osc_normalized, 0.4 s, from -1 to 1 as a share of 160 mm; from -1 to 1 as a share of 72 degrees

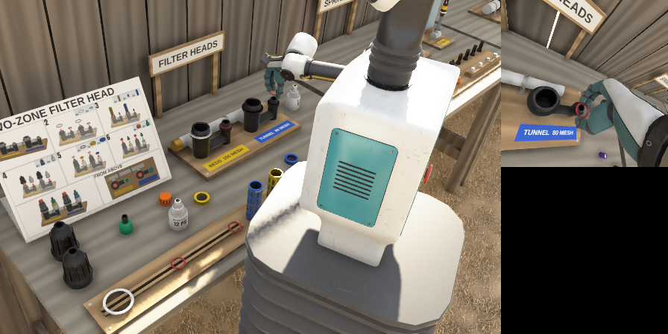R 399 -636 139, 0 0 -100, 76 -65 0, 31, tips 15 24 124, 24 70 125, 6 71 125, -10 40 63, -22 39 57. Base. Camera -94 654 987, 30 -70 -65, -89 -44 6

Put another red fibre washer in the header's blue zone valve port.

[0.056, -0.093, -0.140, 0.000, 0.000, 0.000, 0.41, 0.000, 0.000, 0.000, 0.000, 0.000, 0.000, 0.000, 0.000, 0.000, 0.000, 0.000, 0.000, 0.000, 0.000, 0.000, 0.000, 0.000, 0.000]
